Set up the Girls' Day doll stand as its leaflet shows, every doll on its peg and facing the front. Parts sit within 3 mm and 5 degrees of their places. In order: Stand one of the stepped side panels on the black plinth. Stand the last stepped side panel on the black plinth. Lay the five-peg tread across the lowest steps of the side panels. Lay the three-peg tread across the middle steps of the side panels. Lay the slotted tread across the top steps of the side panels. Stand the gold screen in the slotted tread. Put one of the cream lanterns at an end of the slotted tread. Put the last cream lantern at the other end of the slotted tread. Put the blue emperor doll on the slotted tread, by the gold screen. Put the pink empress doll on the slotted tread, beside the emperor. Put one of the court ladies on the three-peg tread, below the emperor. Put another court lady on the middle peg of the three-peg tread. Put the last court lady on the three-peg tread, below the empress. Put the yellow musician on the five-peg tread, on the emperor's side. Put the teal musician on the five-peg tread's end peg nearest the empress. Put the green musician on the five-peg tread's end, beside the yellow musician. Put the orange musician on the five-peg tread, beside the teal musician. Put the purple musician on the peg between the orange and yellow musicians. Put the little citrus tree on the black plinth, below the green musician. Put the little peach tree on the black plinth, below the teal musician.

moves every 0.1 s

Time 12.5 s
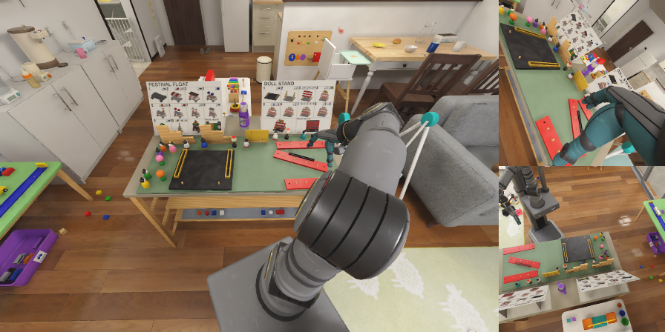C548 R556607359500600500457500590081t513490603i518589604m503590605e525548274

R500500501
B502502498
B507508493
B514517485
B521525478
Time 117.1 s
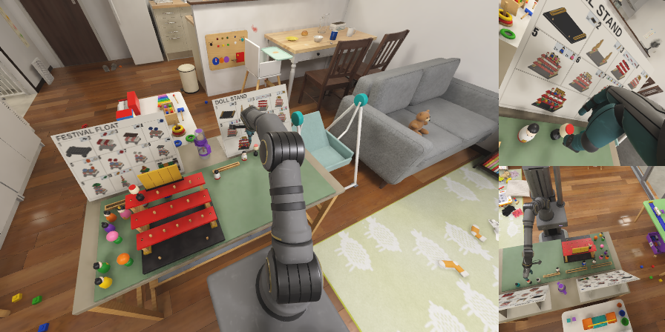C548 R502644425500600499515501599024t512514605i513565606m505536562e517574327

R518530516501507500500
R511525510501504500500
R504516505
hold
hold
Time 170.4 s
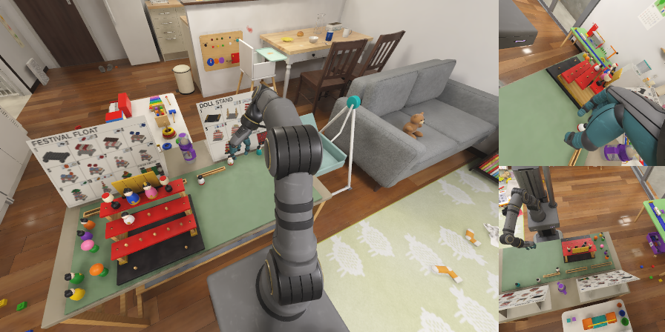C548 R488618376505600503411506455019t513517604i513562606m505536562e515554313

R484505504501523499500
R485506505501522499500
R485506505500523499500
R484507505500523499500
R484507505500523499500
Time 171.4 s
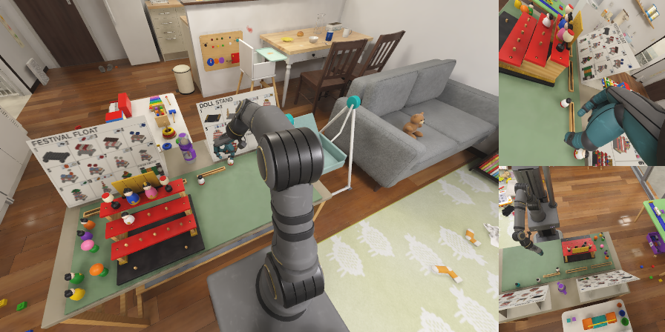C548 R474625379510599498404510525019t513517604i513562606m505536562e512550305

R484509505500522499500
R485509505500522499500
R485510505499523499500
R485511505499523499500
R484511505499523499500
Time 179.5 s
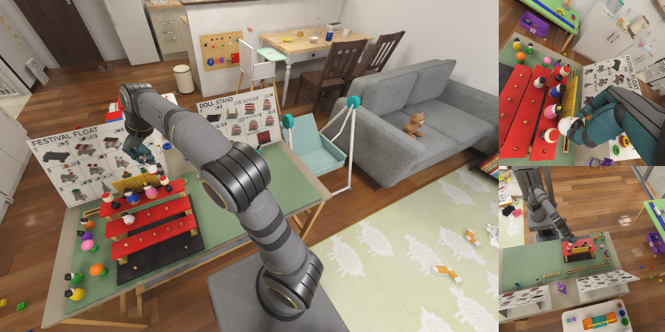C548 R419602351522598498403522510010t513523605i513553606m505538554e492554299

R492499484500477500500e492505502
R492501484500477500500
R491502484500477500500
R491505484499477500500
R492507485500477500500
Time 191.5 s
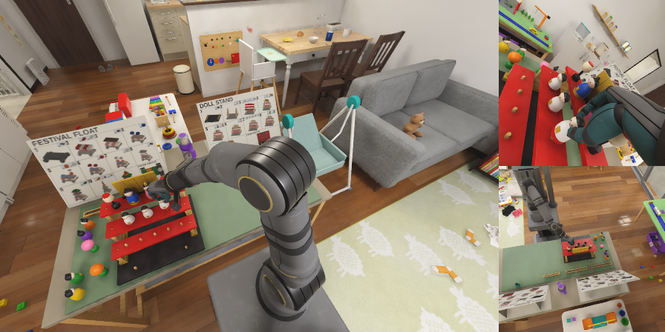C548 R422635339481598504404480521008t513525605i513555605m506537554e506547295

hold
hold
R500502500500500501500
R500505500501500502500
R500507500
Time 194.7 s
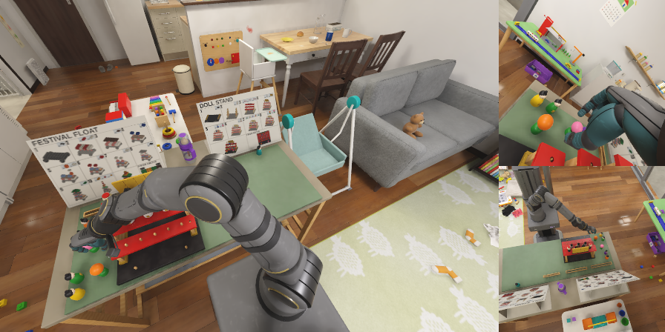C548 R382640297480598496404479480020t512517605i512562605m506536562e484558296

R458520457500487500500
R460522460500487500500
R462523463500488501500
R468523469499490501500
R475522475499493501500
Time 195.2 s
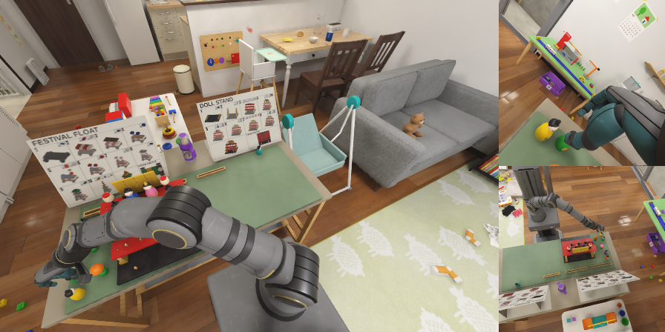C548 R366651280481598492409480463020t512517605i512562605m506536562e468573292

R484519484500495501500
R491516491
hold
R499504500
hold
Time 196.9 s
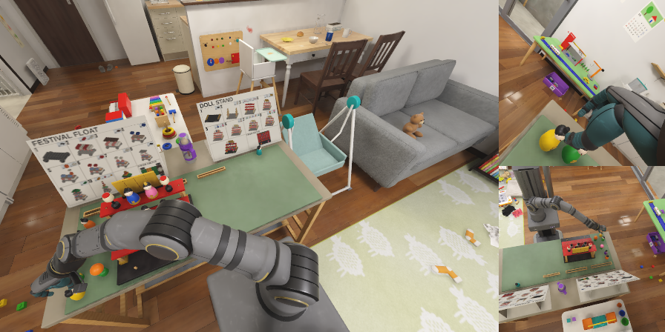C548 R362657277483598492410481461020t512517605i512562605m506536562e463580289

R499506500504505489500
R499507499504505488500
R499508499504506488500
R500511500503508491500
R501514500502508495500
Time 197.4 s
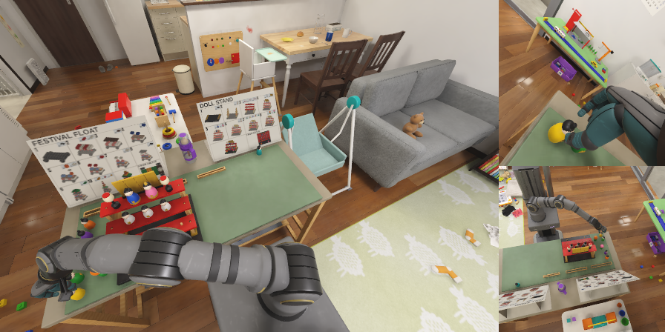C548 R362661277500600499405500470020t512517605i512562605m506536562e459586280

R501514500501506499500
R501513501500504500500
hold
hold
R501500500
Rt500504500i500496500
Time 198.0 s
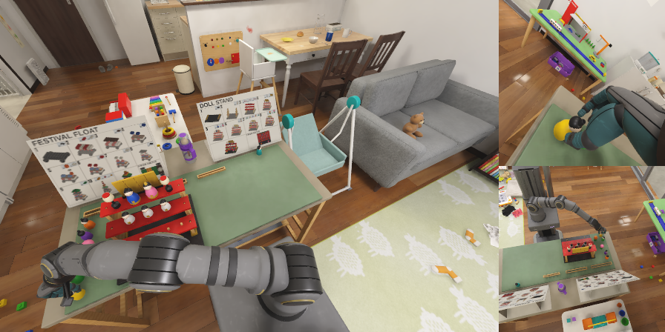C548 R362665277501600499403500475020t512517605i512562605m506536562e459588278

Rt500506500i500494500
Ri500494500
Rt500505500i500494500
Rt500505500i500494500
Rt500503500i500498500
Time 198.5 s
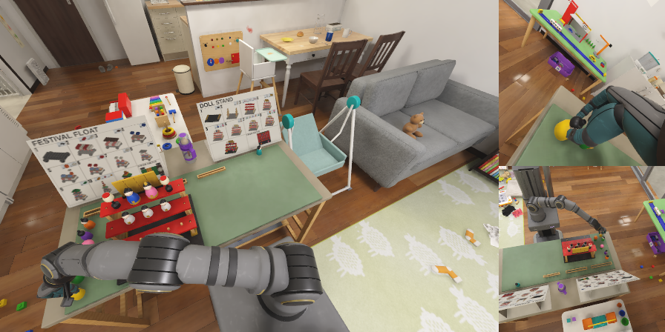C548 R362665277501600499403500475010t512523605i512555606m506536562e459588278

Rt501504499i501495499m500500499
Rt501507497i501492497m500500497
Rt501507498
Rt500509498i501491498m500500497
Rm500500497
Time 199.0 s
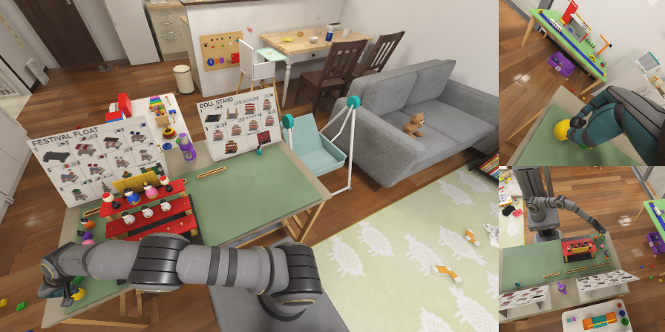C548 R362666277501600499403500475009t512524605i513554606m506537559e459588278

hold
Rt501509498m500500497
hold
R500497501
R501488501m500501498
R501477501500501500500
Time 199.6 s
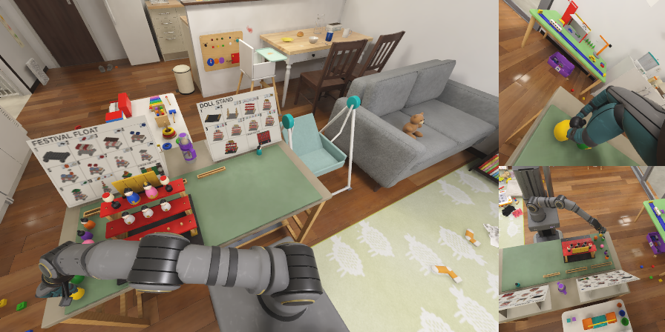C548 R362663277500600499403500475009t512524605i513554606m506537555e459587278

R504468503500505500500
R507465507500510500500e511476487
R511467510500516500500
R513472512500520500500
R514477513500523500500
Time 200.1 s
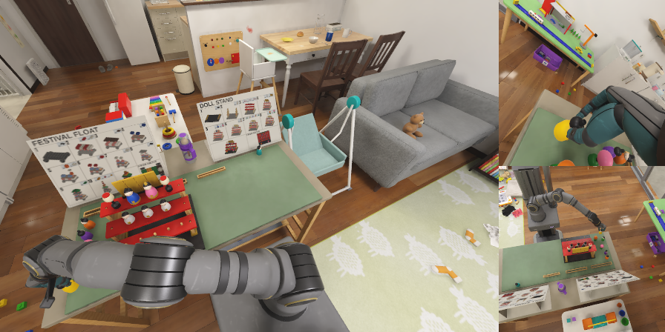C548 R366650280500600499400500495009t512524605i513554606m506538554e464577273

R515481514500523500500
R515484514500524500500
R515487514500524500500
R515489514501524500500
R515489514501523500500
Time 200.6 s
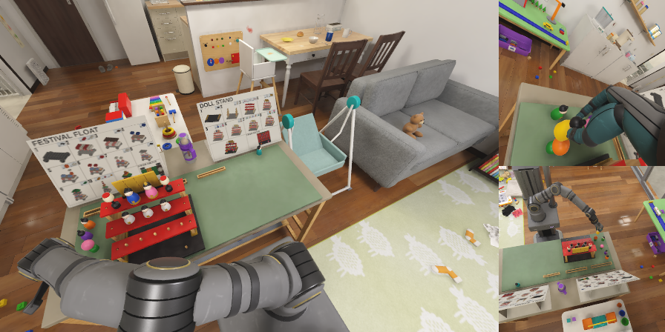C548 R372644286500600499405500532009t512524605i513554606m506538554e470571262

R515490514501523500500
R515492514500523500500
R514493513500524500500
R515494514500524500500
R515494514500524500500e502513479
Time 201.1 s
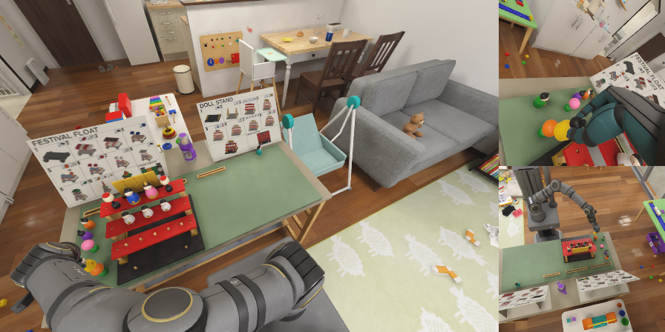C548 R378640291499600500421500561009t512524605i513554606m506538554e473573253

R515495514501523500500
R515495514501523500500
R514495514500523500500
R514496514500524500500
R515497513500524500500
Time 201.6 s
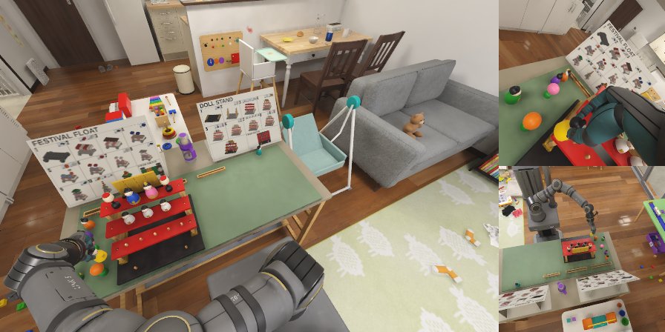C548 R384638297499600500448499585009t512524605i513554606m506538554e472578246

R515498514501524500500
R515497514500523500500
R514498514500523499500
R514499514500523499500
R515500514500524499500
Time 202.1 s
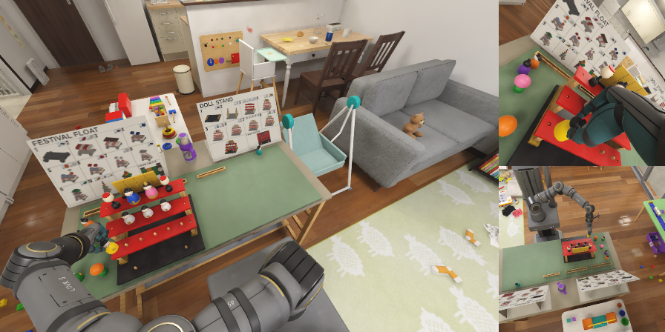C548 R391638304500600501485499599009t512524605i513554606m506538554e470583246

R515500514500523500500
R515500515500523500500
R515501514500523500500
R515503514500524500500
R514504514500523500500
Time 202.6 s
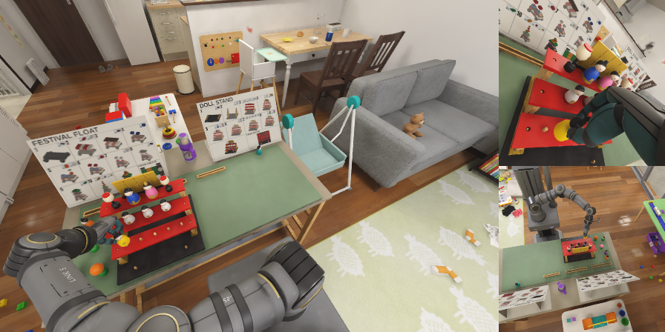C548 R398639310500600501522499597009t512524605i513554606m506538554e466587249

R514505514500522499500
R513506512500520499500e490513511
R511508510500517499500
R508510508500513500500
R505512506500508500500
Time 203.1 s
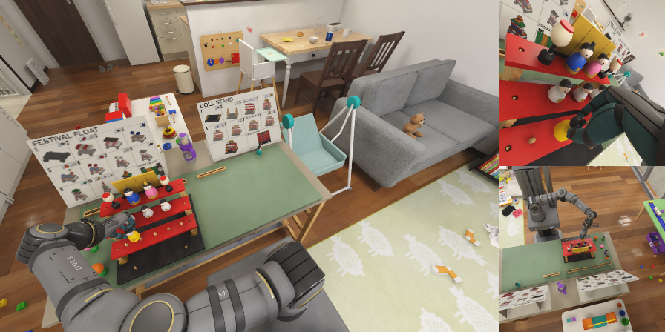C548 R403642314501600501548498588009t512524605i513554606m506538554e462592253

R503513504500504500500
R502509502500502500500
hold
hold
hold
R501502501
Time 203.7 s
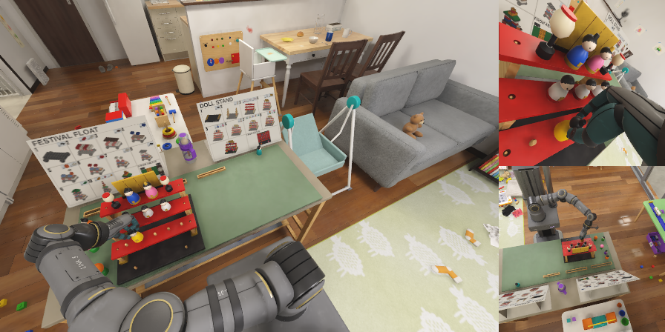C548 R403645315501600501550498587009t512524605i513554606m506538554e462594254

R502504501500500501500
R502507501
R502508501
R501508501
R501507501
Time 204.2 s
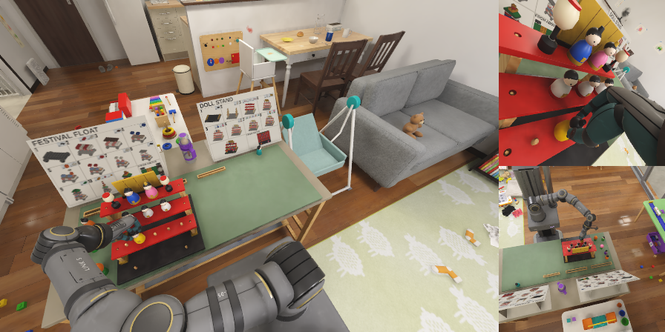C548 R404648315500600502550498587009t512524605i513554606m506538554e462594253

R501505501
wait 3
R500499501t501504499i501495499
R500498501t500499500i500499500
Ri500501500
R501497501t500499500i500502500
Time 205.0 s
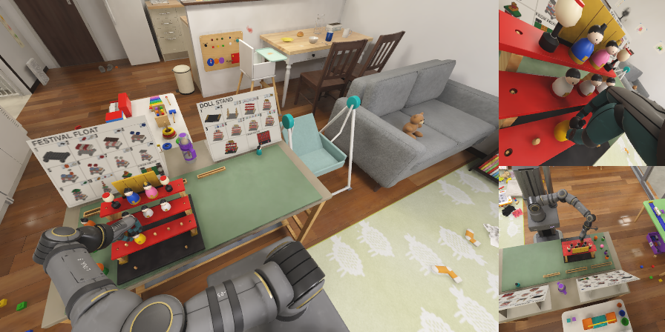C548 R404649315500600502550498586012t512522605i513554606m506538554e462595253

R501488501t500498500i500502500
R501477501t500497500i500503500
R502462502t500496500i500505500m500500502
R504450504500499500500t500501500i500501500m500501503
R509442510500498500500t500497500i500504499m500499506
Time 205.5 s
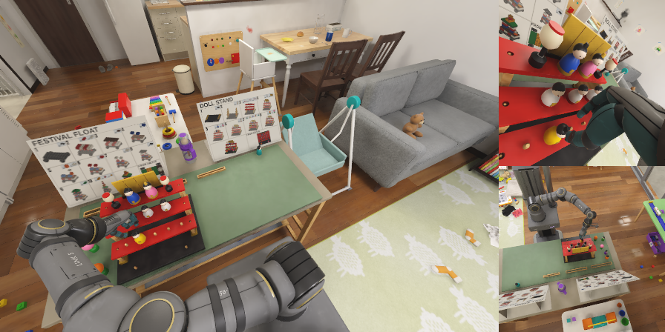C548 R404640315500600502550498587017t512519605i513559606m506538555e463589254

R516440518500496500500m499499506e509474503
R525446528501494499500m499498504
R531453536502492499500i500501500m500500502
R537464543502490499500m500500501
R541473547502489499500
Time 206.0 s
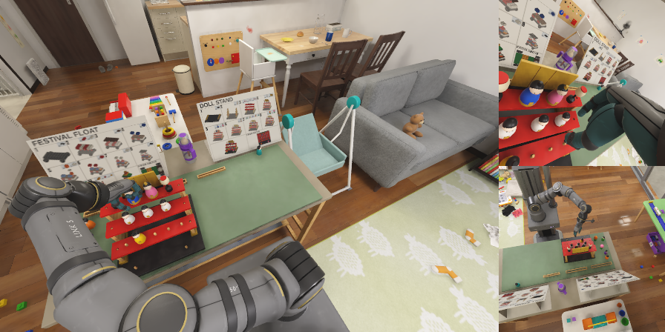C548 R415614328501600503541497591020t512517605i513562605m505536562e469577254

R544482550502488499500
R545488551503488499500
R545493552503488499500
R545498552503488499500e512481512
R546502552503488499500e511481516
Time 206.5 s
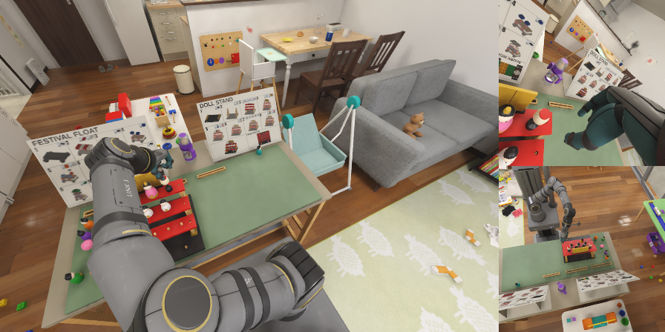C548 R434609350501600506523494597020t512517605i513562605m505536562e476566257

R546505552503488500500
R546507552503488500500
R545509552503489500500
R545512552503489500500
R545514551503488500500
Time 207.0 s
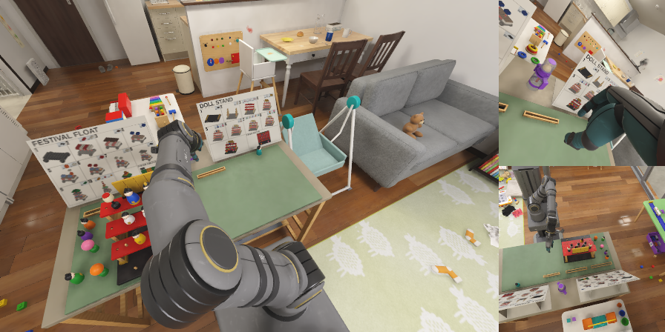C548 R454613374500599510505490599020t512517605i513562605m505536562e482556270

R545516551503488500500
R544517550503488500500
R542518549502489500500
R541518547502489501500
R539518545503490501500
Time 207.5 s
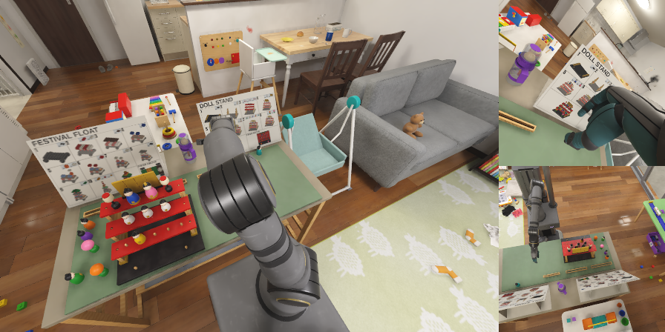C548 R473621395498599513486487598020t512517605i513562605m505536562e495550292

R538519543503490501500e528505546
R538521544503490501500
R539525545502489501500
R541528547502489501500
R540531547502489502500
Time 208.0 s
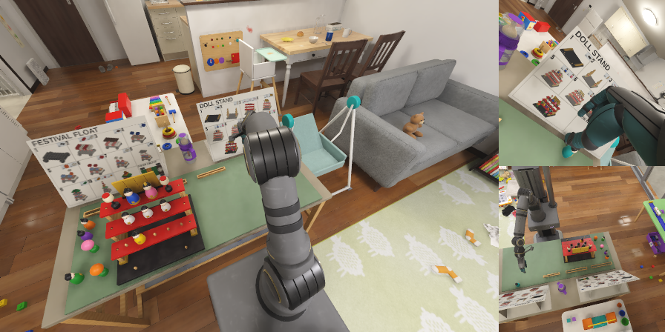C548 R491631415496599516471483594020t512517605i513562605m505536562e508555313

R539534546502489502500
R537536544502490502500
R533538539502491502500
R527538532502492502500
R519536523501494502500
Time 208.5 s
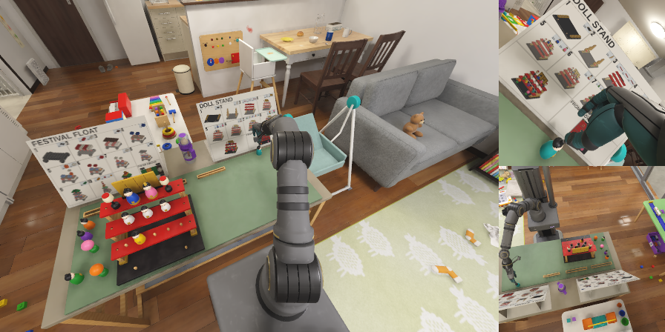C548 R507647434492598518458480588020t512517605i513562605m505536562e522573332

R512531515
R506523508501498501500
R502513504
R501505501
hold
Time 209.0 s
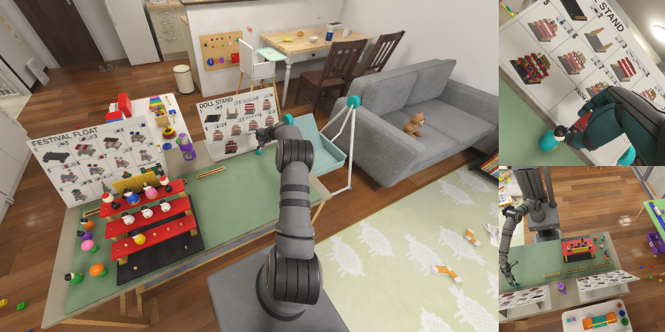C548 R510656438490598519455479587020t512517605i513562605m505536562e525582337

hold
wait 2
R499499500
R498500500
hold
hold
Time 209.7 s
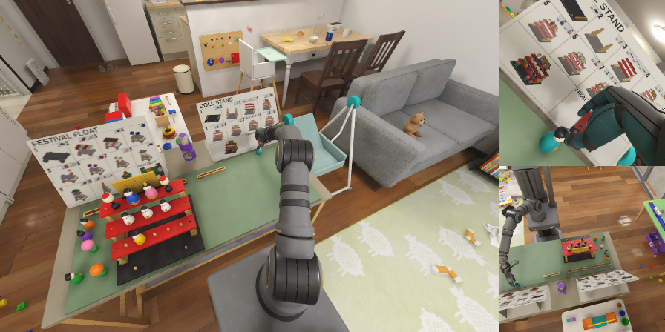C548 R510656438490598519455479587020t512517605i513562605m505536562e525582337

hold
R500504499500503500500
R501509499500507500500
R501516499499510500500
R501520499499511499500
R500520499499508500500
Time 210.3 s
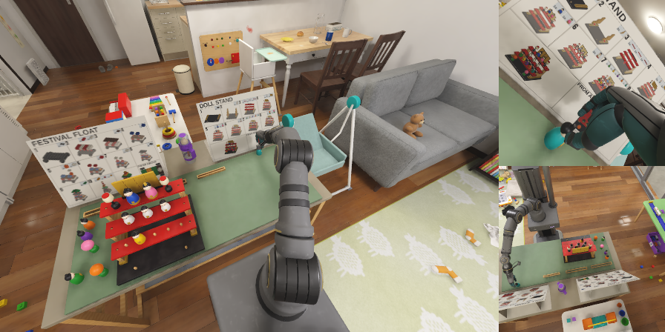C548 R510661438492598519464480591020t512517605i513562605m505536562e525582338

R500517499500505500500
hold
R501504500
hold
Rt501504500i500497500
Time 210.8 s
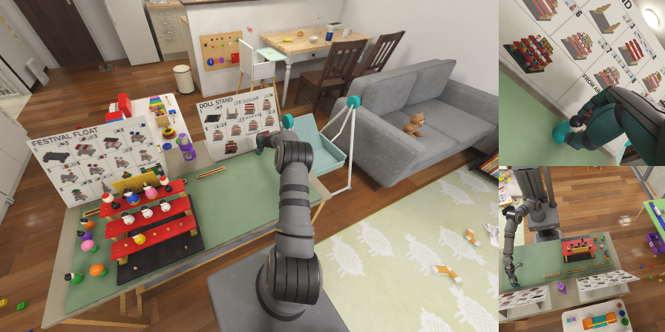C548 R510666437493598519468480592020t512517605i513562605m505536562e525584338

Rt501506500i500495500
Rt500506500i500495500
Rt500506500i500495500
Rt500505500i500495500
Rt500505500i500495500
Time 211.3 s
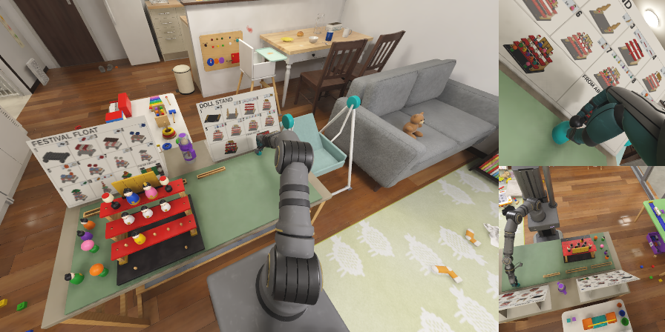C548 R510666437493598519468480592010t513524605i513556606m505536562e526584338

Rt500503499i500497499
Rt500507498i501493498m500500498
Rm500500497
Rt500509498i501492498
Rt501508498m500500497
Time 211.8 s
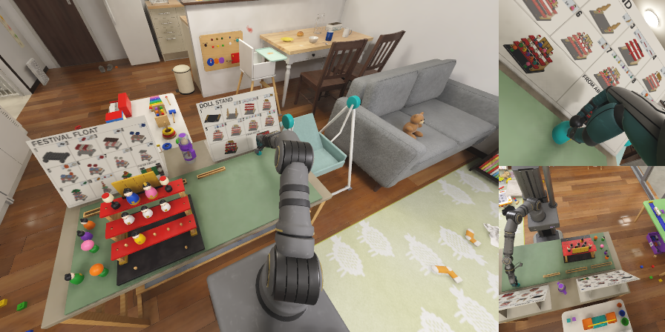C548 R510666437493598519468480592008t512525605i513555605m505537560e526584338

hold
Rm500500497
hold
R500498500
R500489500m500500498e492493497
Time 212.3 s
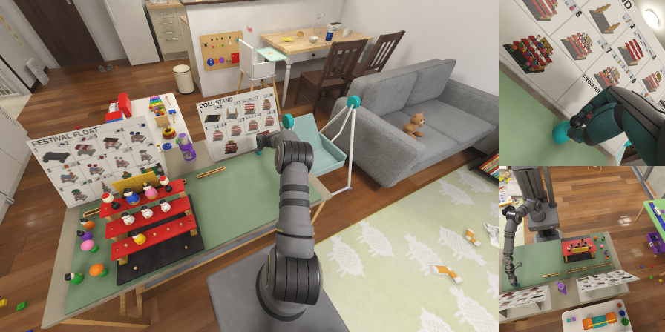C548 R510665437493598519468480592008t513525605i513555605m505537556e525584338

R499479499
R497474496500501500500
R493474490500503500500
R485472478500507500500
R475469466500510500500
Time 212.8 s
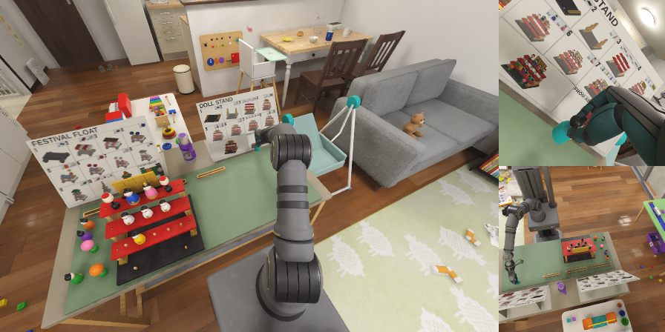C548 R506654432494598520473479594008t513525605i513555605m505537555e521575334

R469470455500512500500
R466473450500513499500
R465477447500514499500
R463480446500515499500e484469460
R463483445500515500500
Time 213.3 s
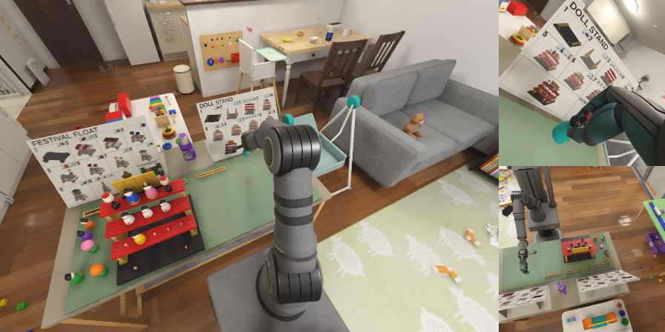C548 R491642411499598522493478597008t513525605i513555605m505537555e516556317

R463486445500515500500
R463487445499515500500
R462488445499515499500
R462489445499516499500
R462490445500516499500
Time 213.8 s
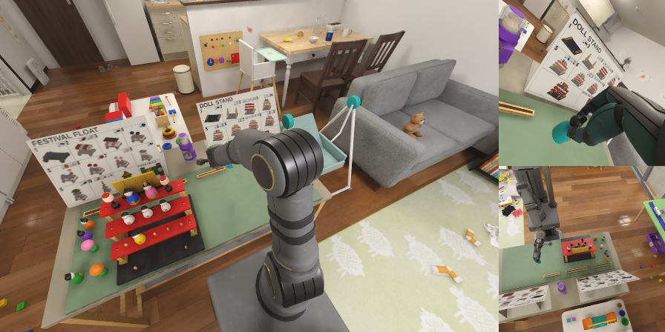C548 R475636386504598522516478596008t513525605i513555605m505537555e511549302

R461491445500516500500
R461492445500515500500
R461493446499515500500
R461494446499515499500
R460497445499516499500
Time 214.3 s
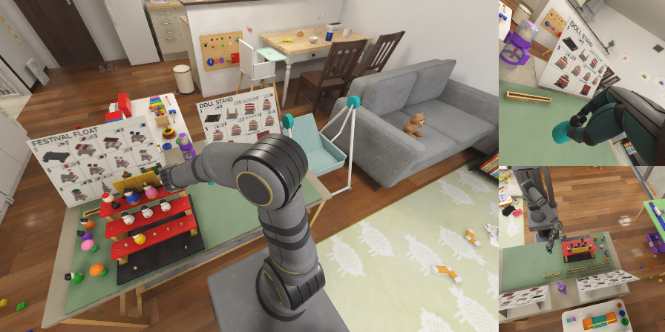C548 R458633362510597520538477590008t513525605i513555605m505537554e505549298

R460499445500516499500
R461502445500516500500
R462505446500515500500
R464510449499515500500
R467515453499513499500
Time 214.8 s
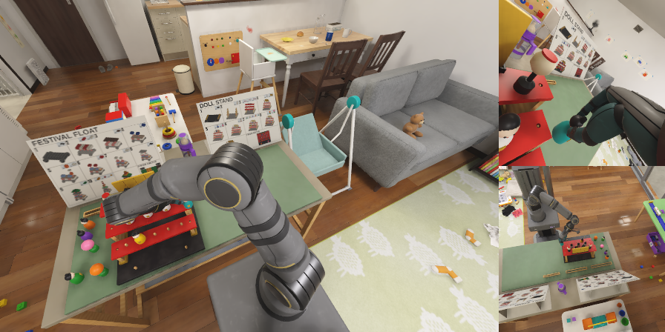C548 R441635337515597518558477578008t513525605i513555605m505537554e490555301

R475519463500511499500
R482522474500507500500
R490522486500504500500
R496521494
R499514499
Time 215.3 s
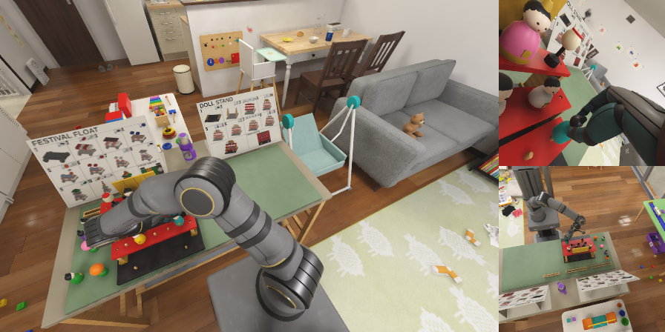C548 R434644328518597516565476572008t513525605i513555605m505537554e479564302

hold
R501501501500500501500
Rt499507498m500501500
hold
hold
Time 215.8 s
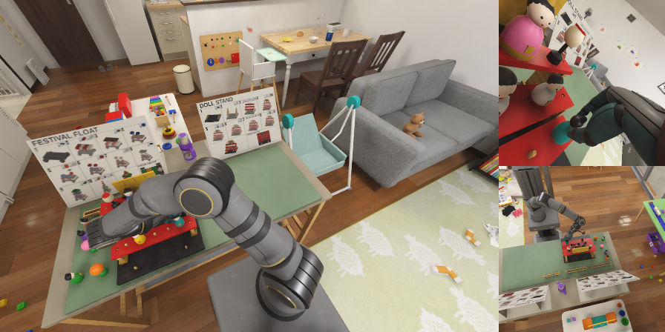C548 R434645328517597516565476572009t512525605i513555605m505537554e478565302

R502501501499500502500
R503503502498500504500
R503505502
R503507502
R501508501t501508498
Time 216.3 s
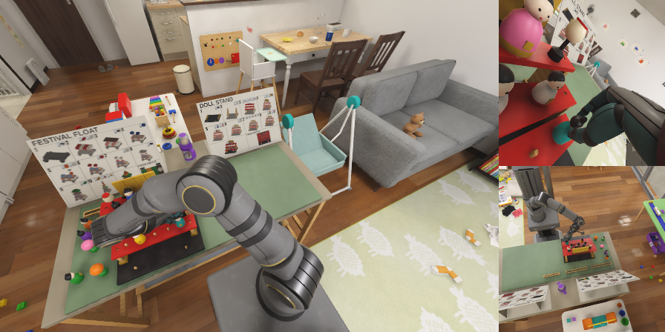C548 R435647328513598515566480573009t511525605i513555605m505537554e479564303

R501508501
hold
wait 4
R501500501
R502500501
Rt502508498
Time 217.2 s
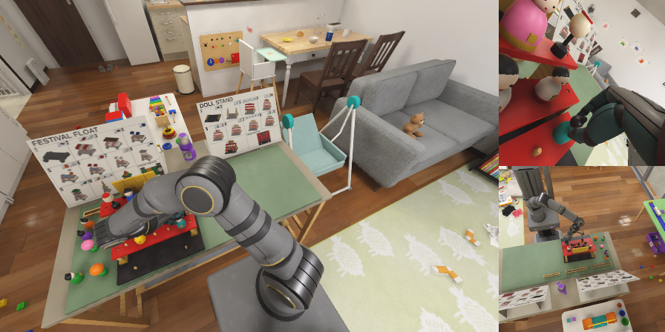C548 R435649328514598515566480573009t511525605i513555605m505537554e479565303

hold
hold
R501498501t501506499i501494499
Rt500502500i500498500
Rt500499500i500501500
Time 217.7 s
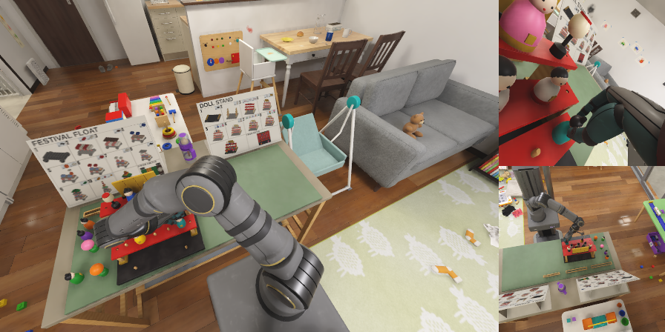C548 R435649328514598515566480573010t512524605i512556606m505537554e479565303

R500497500t500499500i500501500
R499489499t500498500i500502500
R498479498t500498500i500502500
R497473497500498500500t500496500i500504500
R494473496500496500500t500498500i500500499m500499503
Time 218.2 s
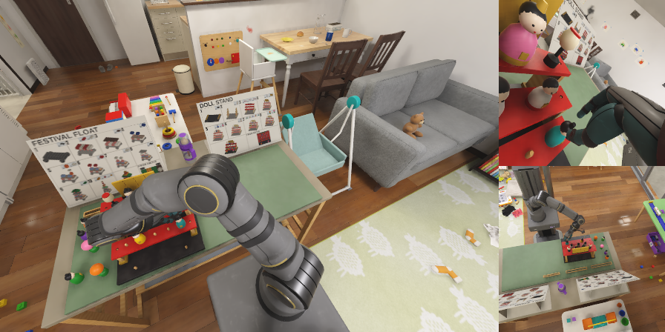C548 R434642327513598515565480574015t512521605i513560606m505537555e481563302

R487478492500491500500t500495500i500503500m500500505
R479484489500485500500i500502500m500499506
R474490486500480500500m500500502
R471494486500478500500m500500502
R470496484500477500500m500500502
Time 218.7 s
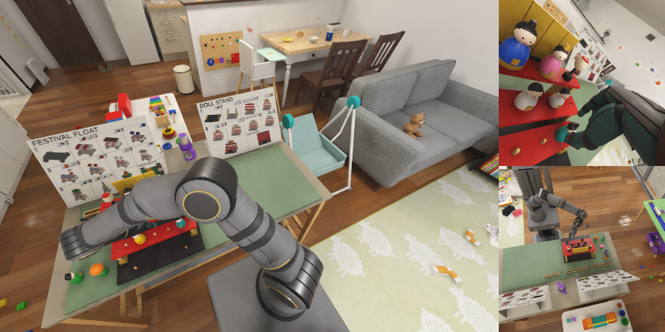C548 R423636322509598518544480588019t512517605i513562606m505537560e481561298

R469498485500477500500
R469500484500476500500m500500502
R470501485500476501500
R470501484500476501500
R470501485500477501500
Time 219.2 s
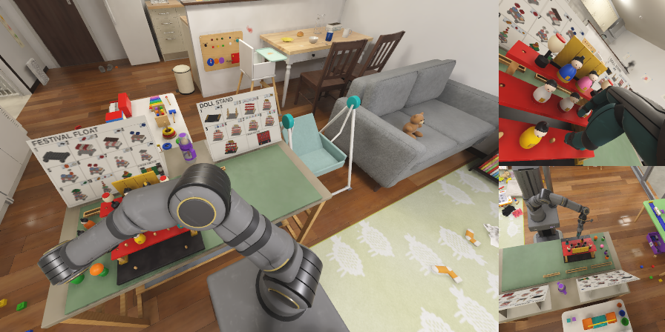C548 R409636315502598520509480598020t512517605i513562606m505536562e478562296

R470502485500477500500
R469503485500477500500
R470503485500477501500
R470504485500477501500
R470505485500476501500
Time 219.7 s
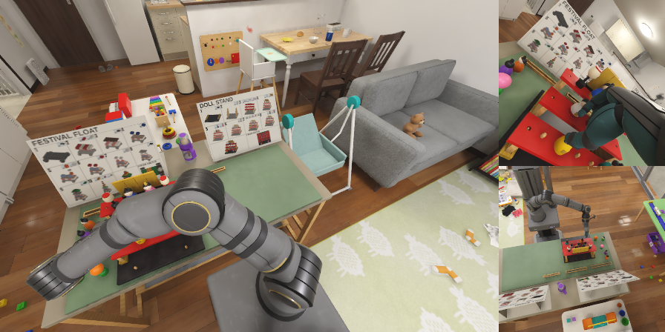C548 R395638307495598520474480594020t512517605i513562606m505536562e476564295

R469505485500476501500
R469505485500476501500
R470506485500477500500
R470507485500477500500
R470507485500477501500
